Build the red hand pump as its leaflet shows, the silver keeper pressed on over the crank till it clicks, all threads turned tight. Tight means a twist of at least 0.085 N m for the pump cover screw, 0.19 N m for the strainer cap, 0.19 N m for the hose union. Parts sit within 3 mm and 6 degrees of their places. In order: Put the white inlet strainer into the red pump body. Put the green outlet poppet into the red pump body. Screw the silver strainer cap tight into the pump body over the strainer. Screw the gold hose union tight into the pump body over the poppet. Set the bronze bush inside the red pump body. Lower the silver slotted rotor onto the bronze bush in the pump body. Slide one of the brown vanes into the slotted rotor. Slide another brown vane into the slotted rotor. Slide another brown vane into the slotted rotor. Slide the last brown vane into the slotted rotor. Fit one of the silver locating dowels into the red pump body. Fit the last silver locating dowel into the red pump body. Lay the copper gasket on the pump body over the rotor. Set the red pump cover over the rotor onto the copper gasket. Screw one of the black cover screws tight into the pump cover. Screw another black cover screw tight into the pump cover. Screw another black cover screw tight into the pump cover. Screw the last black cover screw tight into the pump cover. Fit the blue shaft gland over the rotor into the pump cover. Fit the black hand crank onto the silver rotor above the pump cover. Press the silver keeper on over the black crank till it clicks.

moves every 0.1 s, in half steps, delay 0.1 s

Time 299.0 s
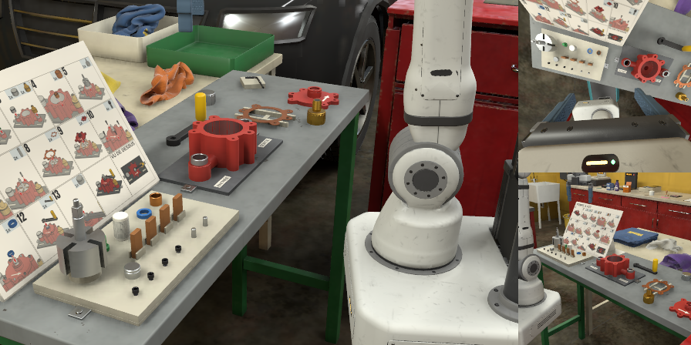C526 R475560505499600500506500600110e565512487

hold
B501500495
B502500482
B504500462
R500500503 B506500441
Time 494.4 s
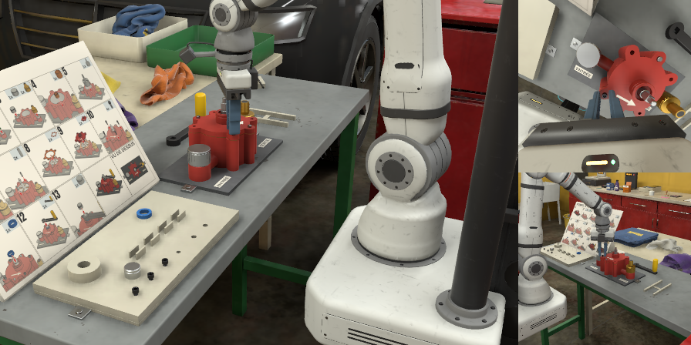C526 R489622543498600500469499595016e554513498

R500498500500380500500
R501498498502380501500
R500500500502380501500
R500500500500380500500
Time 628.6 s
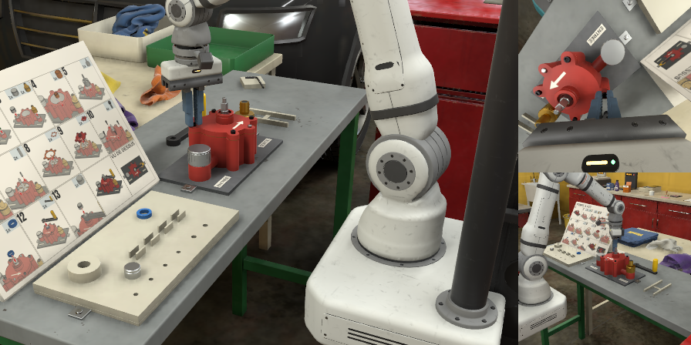C526 R469622552500600500408500462009e537518508

R500500500502620501500
R500500500502620501500
R500500500500620500500
R500500500500620500500
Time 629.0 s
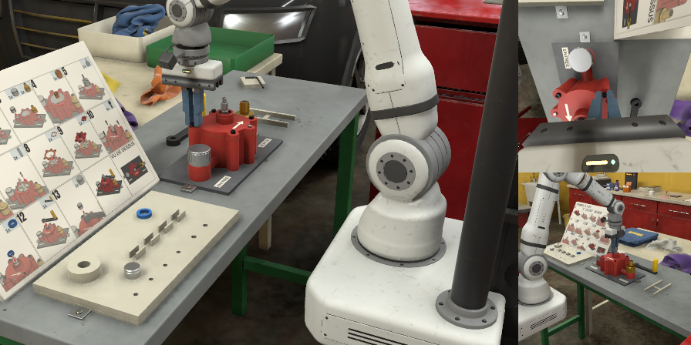C526 R469622551499600501410499543009e537518508

R500500500500620500500
R500500500500620500500
R500500500500620500500
R500500500500620500500
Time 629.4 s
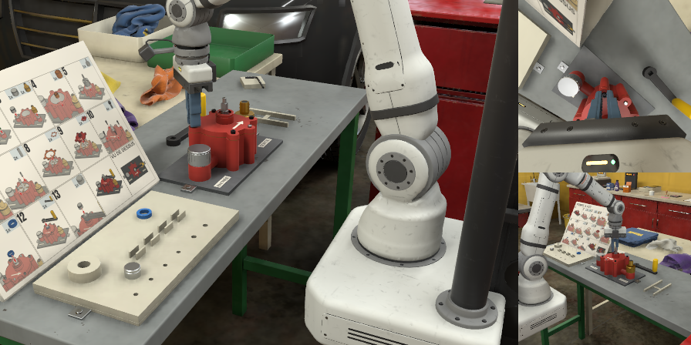C526 R469622551499600500472500596009e537518508

R500500500500620500500
R500500500500620500500
R500500500502620501500
R500500500502620501500
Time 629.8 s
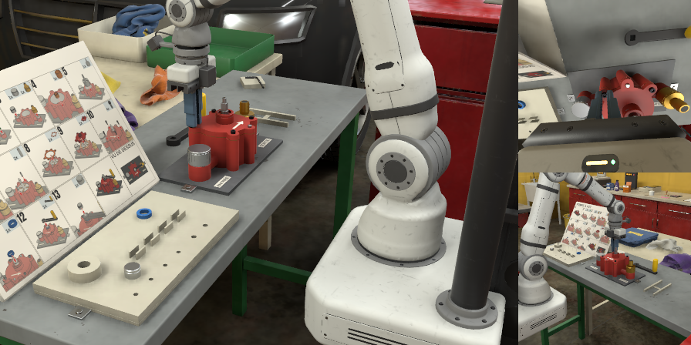C526 R469622551500600500552500585009e537518508

R500500500500620500500
R500500500499604502500
R500500500500574500500
R500500500500490500500
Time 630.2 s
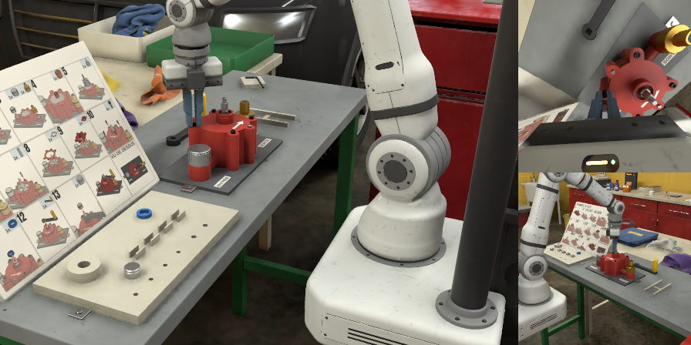C526 R469622551499600500598501522008e537518508

hold
hold
hold
hold
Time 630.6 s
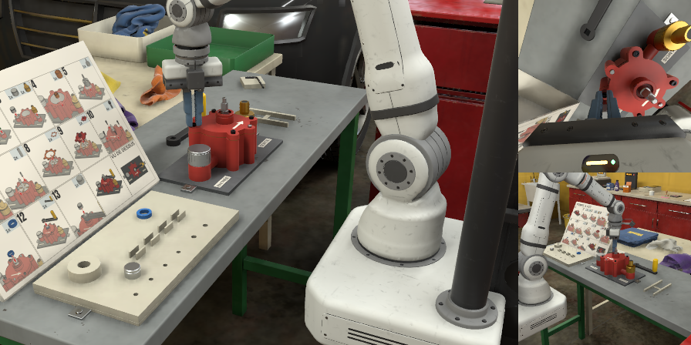C526 R469622551499600500597501526008e537518508

R500500500500546500500
R500500500501592498500
R500500500501618498500
R500500500503620499500
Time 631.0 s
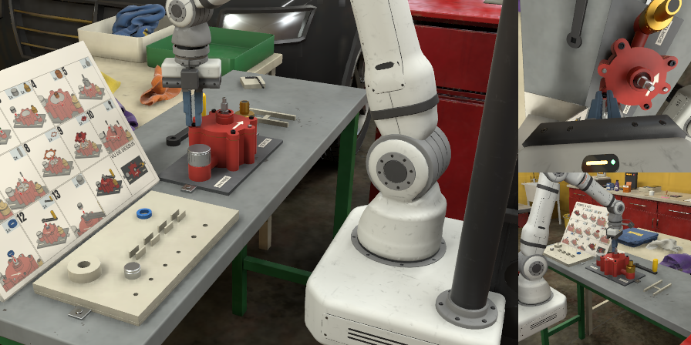C526 R469622551500600500599500487008e537518508

R502500501503622499500
R502500501503614499500
R502500501500574500500
R500500500500530500500
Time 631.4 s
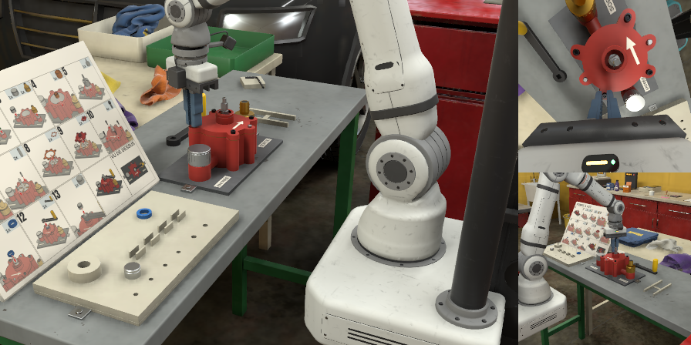C526 R469622552501600501560500420008e536518508

hold
hold
R500500500500500500510
R500500500500500500507
hold
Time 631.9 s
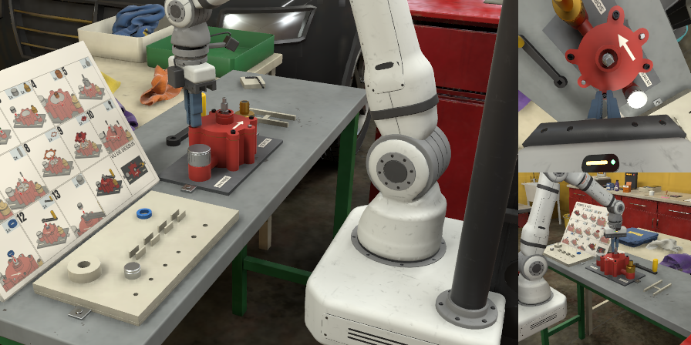C526 R469622552501600501555500417008e536518508

hold
hold
hold
R499472494501500503523
R495450485
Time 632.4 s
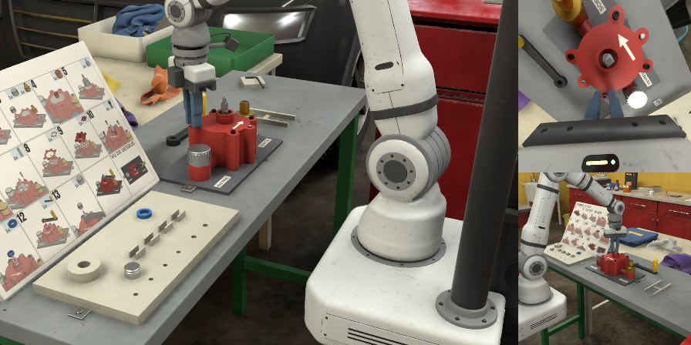C526 R469622551501600501555500417015e536518508

R489446458501500503500
R482468427
R472500398
R469526379500502500500
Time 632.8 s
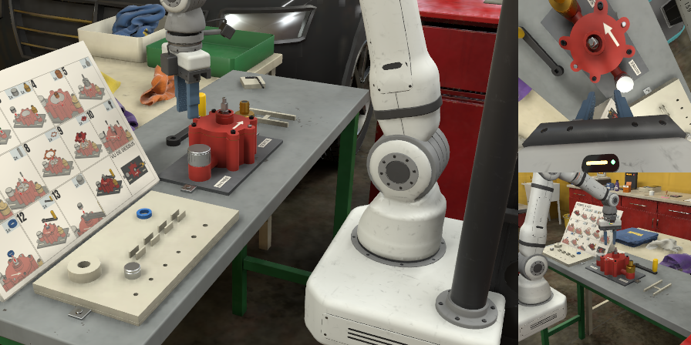C526 R466613541499600501555502417038e541516503

R466544373
R466552373
R468558374
R470558378
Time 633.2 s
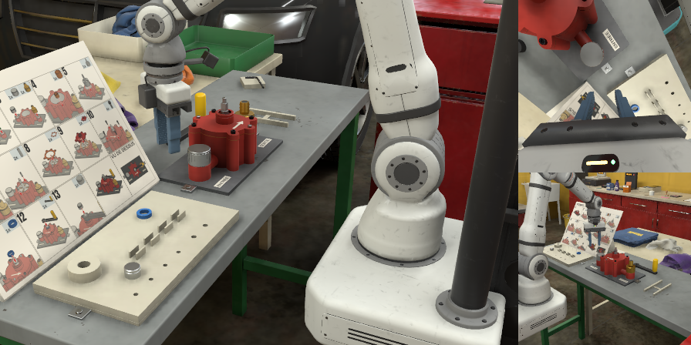C526 R459622516499600502554502416038e538516498

R473552389
R476544403
R480534426
R487526449
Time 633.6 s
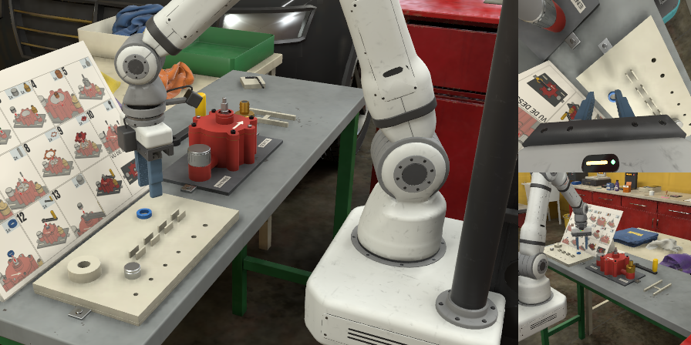C526 R454632495500600502554502416038e530518493

R494514472
hold
hold
hold
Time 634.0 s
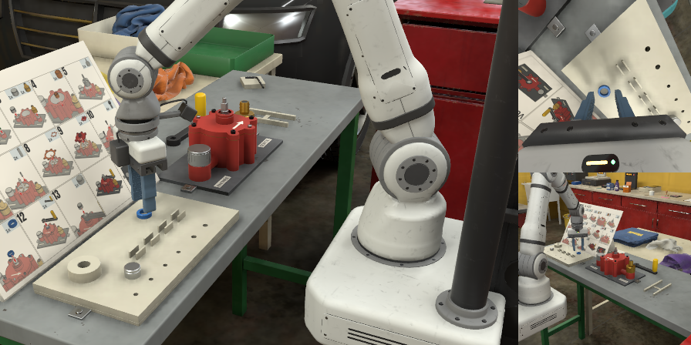C526 R453634490499600501554501416038e526520490

R499510502
R499518502497502501500
R500522500
R500518500
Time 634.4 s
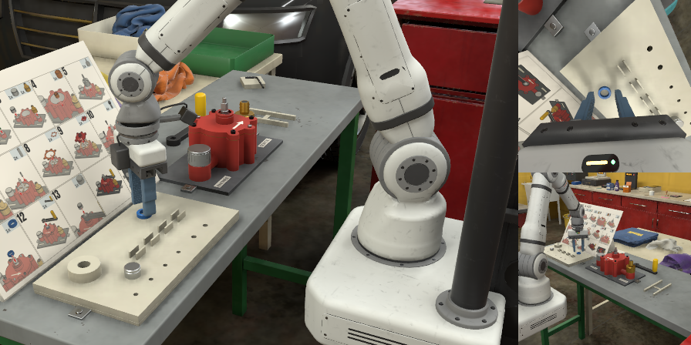C526 R452637490499600500554500416038e525520491

hold
hold
hold
R500500500500500500462
R500500500
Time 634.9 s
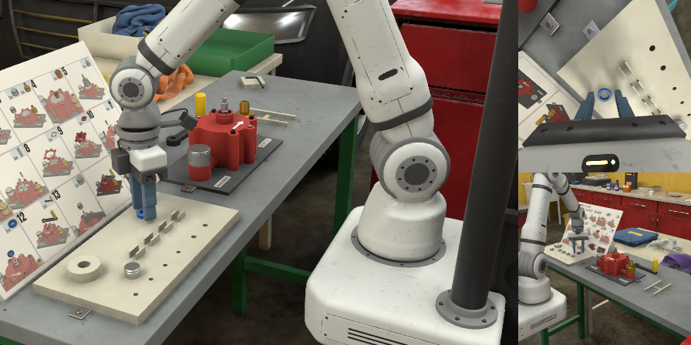C526 R453639490499600500554500416038e524521491

hold
hold
hold
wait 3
R501478503
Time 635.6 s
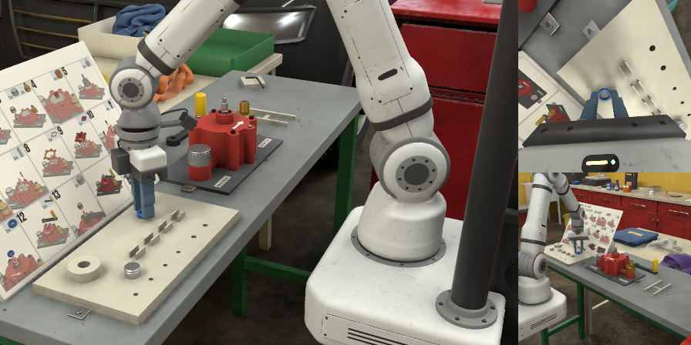C526 R453639490499600500554500416025e524521491

R503454507
R511428524
R523418547
R533420575500502500500
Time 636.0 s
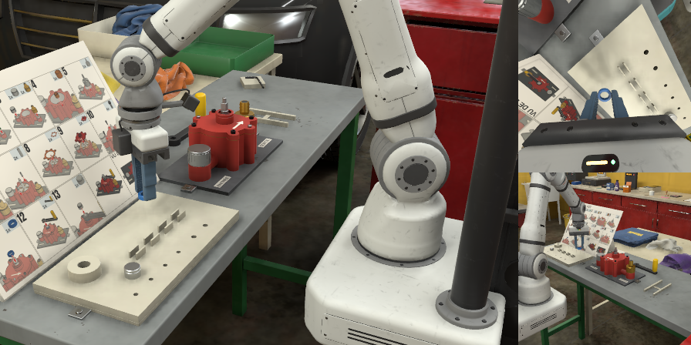C526 R454629493499600500554500416025e529519491

R542430592
R547444602
R550452609
R552460613501502498500
